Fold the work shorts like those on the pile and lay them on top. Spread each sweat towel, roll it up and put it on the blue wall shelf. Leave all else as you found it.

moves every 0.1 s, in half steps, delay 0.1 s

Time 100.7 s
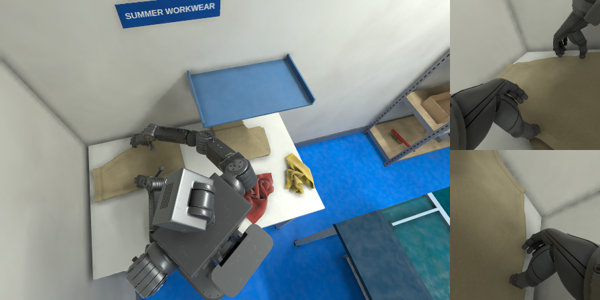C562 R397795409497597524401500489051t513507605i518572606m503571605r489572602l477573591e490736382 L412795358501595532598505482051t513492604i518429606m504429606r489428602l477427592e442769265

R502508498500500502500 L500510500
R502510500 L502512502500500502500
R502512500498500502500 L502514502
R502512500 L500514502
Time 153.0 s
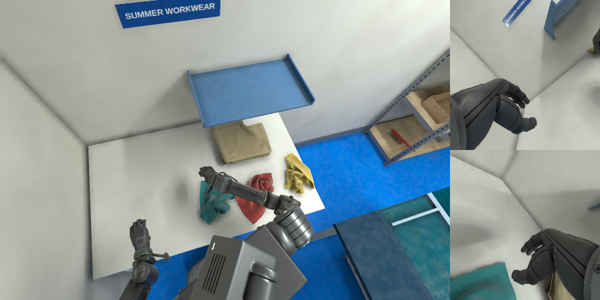C562 R488783354495600506441492580032t513518605i518561606m504564606r489562602l477565591e575744308 L430754291481583552529556422027t512481604i517441605m503441606r490440602l477439592e420719179

R498582498489508493500t500503499i500497499m500498499
R500570498494506494500t501515497i500491498m500495499r500498500
R500556498t500501500i500499500m500499500
R500538498t501509498i500496499m500496499
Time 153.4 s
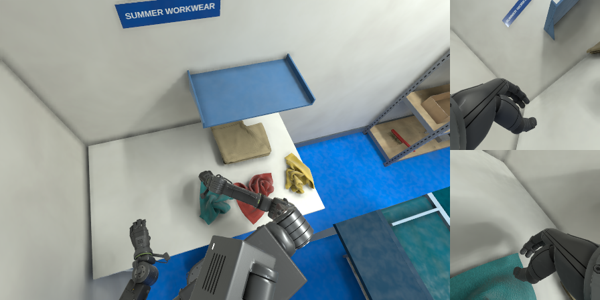C562 R488796354500600500445500583019t513525603i518554604m504559605r489559602l477561592e571746306 L430754291481583552529556422027t512481604i517441605m503441606r490440602l477439592e420719179

R502524498t499494501i500505501m500500501
R502514498
R502510500m500501501
R502506500
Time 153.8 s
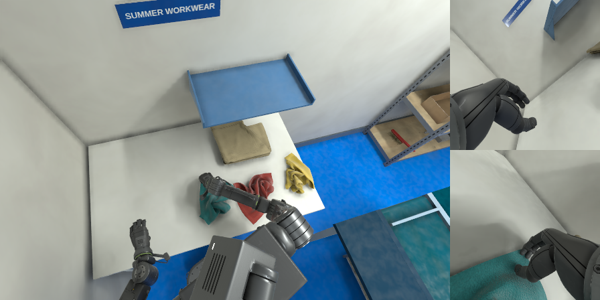C562 R488800354500600500445500584023t513522604i518557605m504558605r489559602l477561592e570747305 L430754291481583552529556422027t512481604i517441605m503441606r490440602l477439592e420719179

Rm500501500
Rt500497501i500502500
Ri500503500
hold
Rt500496501
Rm499502500
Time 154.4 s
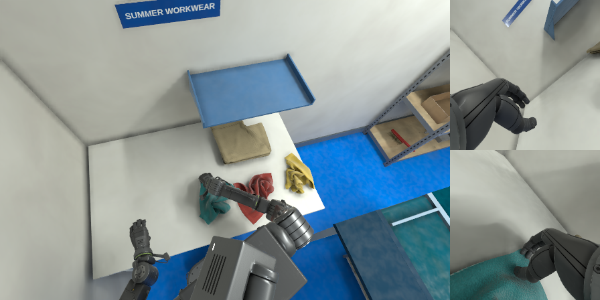C562 R487800354500600500445500584024t512521604i517558605m503558605r489559602l477561592e570747305 L430754291481583553529556422027t512481604i517441605m503441606r490440602l477439592e420719179

Rt500504500i500497500m500496500r500495500l500495500
hold
Rt500505500i500497501r500495500l500495500
Rt500505500i500497501m500496501r500495500l500495500
Rt500505500i500496500m500496500r500495500l500495500
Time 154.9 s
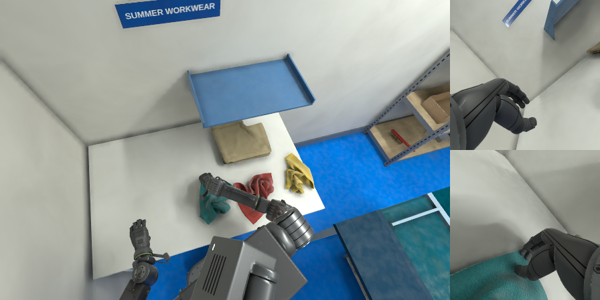C562 R487800354500600500445500584016t512525605i517555606m504554605r489553602l476555592e570747305 L430754291481583553529556422027t512481604i517441605m503441606r490440602l477439592e420719179

Rt500505500i500494500m500495500r500495500l501495500
Rt500505500i500494500m500495500r500495500l501495500
Rt500505500i500495500m500495500r500495500l500495500
Rt500506500i500494500m500495500r500494500l500495500
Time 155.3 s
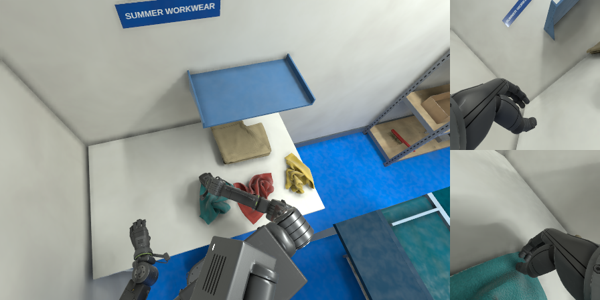C562 R487800354500600500445500584005t512530605i517548606m503548605r489547602l477548592e570747305 L430754291481583553529556422027t512481604i517441605m503441606r490440602l477439592e420719179

Rt500506500i500494500m500495500r500494500l500495500
Rt500507500i500494500m500495500r500494500l500495500
Rt500506499i500493498m500494499r500495499l500495500
Rt500503498m500493499
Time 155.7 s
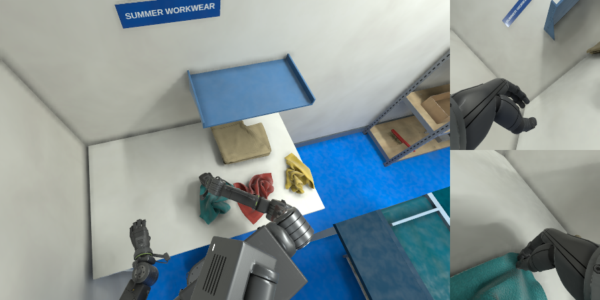C562 R487800354500600500445500584000t513532606i518543606m503545606r489540603l476542592e570747306 L430754291481583553529556422027t512481604i517441605m503441606r490440602l477439592e420719179

Rt500507498i500498499m500498499
Rt502528490i499491496m501494496
Rt506544478i498483491m501490494
Rt509551465i497477486m501486491
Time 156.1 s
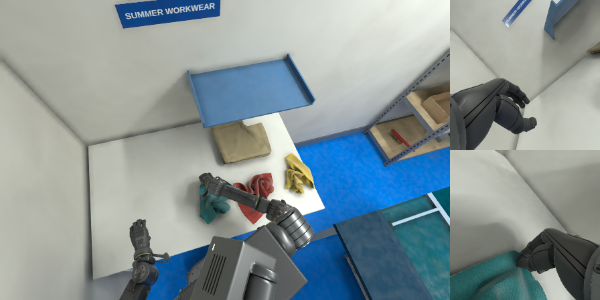C562 R488800354500600500445500584000t511540604i518541605m503543606r489539602l477540592e570747305 L430754291481583553529556422027t512481604i517441605m503441606r490440602l477439592e420719179

Rt510544467
Rt509535471m502488493
Rt509532473i497479487
Rt509530474m501489494
hold
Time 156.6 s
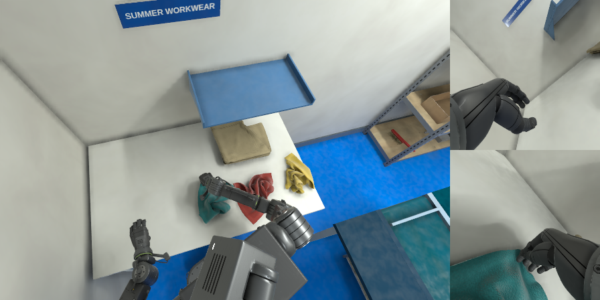C562 R488800354500600500445500584000t511552599i518539604m503541604r489539602l477540592e570747305 L430754291481583553529556422027t512481604i517441605m503441606r490440602l477439592e420719179

hold
Rt509529476
hold
hold
Rt509527477
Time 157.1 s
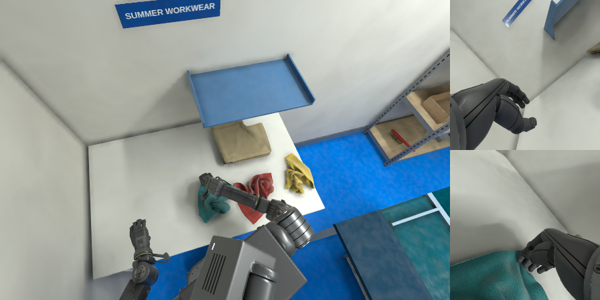C562 R488801354500600500445500584000t511555598i518538603m504536601r489539602l477540592e570747305 L430754291481583553529556422027t512481604i517441605m503441606r490440602l477439592e420719179

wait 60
R502492498502498502500
R502482496
R500474494504498504500m501495497
R500470494504498504500e512496505
R500468494506498504500
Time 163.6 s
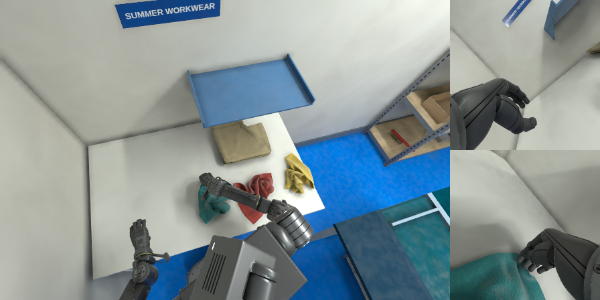C562 R487797353499600502444498583000t511555598i518538603m503536601r489539602l477540592e571747305 L430754291481583553529556422027t512481604i517441605m503441606r490440602l477439592e420719179

R502470494506498504500
R502478496
hold
hold
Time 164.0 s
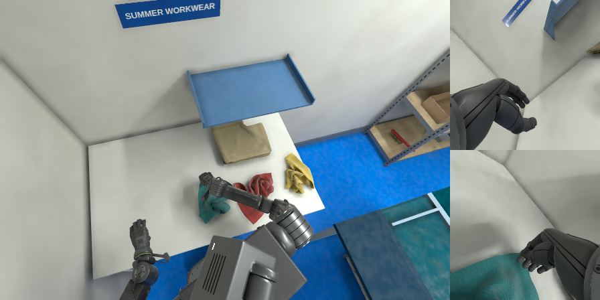C562 R487793353497600505443495582000t511555598i518538603m503536601r489538602l477540592e573746306 L430754291481583553529556422027t512481604i517441605m503441606r490440602l477439592e420719179

Rt502484507i500504502m500507504r500504500l500502500
Rt502481506i500505503l500504500
Rt501482505i500503501
Rt500484505i500500499
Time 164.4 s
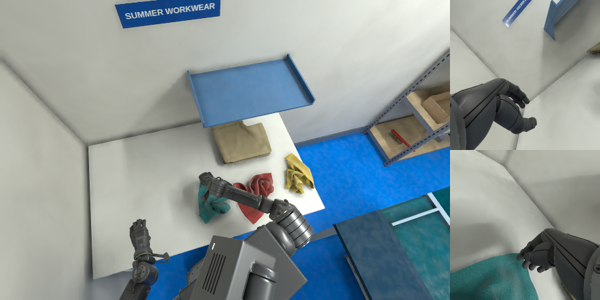C562 R487793353497600505443495582000t512550599i518543606m504535601r489542602l477543592e573746306 L430754291481583552529556422027t512481604i517441605m503441606r490440602l477439592e420719179

Rt500491504i500497498m499506503
Rt499489505i501500498m498508503
Rt499488506i501502499m498509504
Rt499486506i501503498m498509504
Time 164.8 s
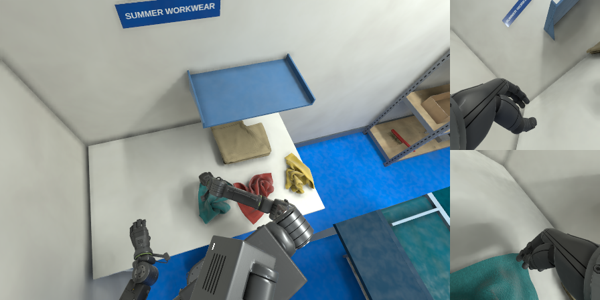C562 R487793353497600505443495582000t511549600i519539603m504535601r489542602l476544592e573746306 L430754291481583552529556422027t512481604i517441605m503441606r490440602l477439592e420719179

Rt499490504i501502499m498507503
R502498498500502500500t498489504i502502500m498508503r500501501l500501501
R502498498498508500500t498477506i503510503m498517505r499511502l498510502
R500498496498516500500t497462506i504527504m497530505r499526502l500521502
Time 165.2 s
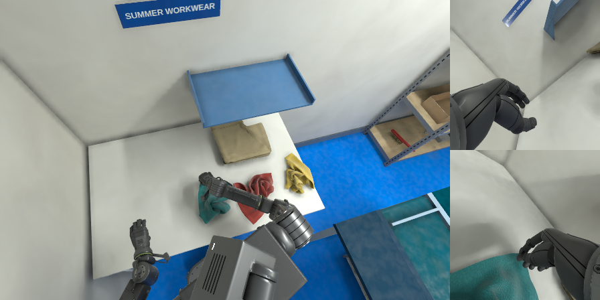C562 R487793353497600504445495583000t512546602i520542603m502541602r489545603l476547593e573746305 L430754291481583552529556422027t512481604i517441605m503441606r490440602l477439592e420719179

R500498496498526500500t497459504i502535501m498531502r499528500l500529499
R500498494498532500500t500470499i499526499m500523499r501519499
R500498494498536498500m502513499r502510498l501511497
R500498494498538498500t501493498i497504500r501505499l501505498
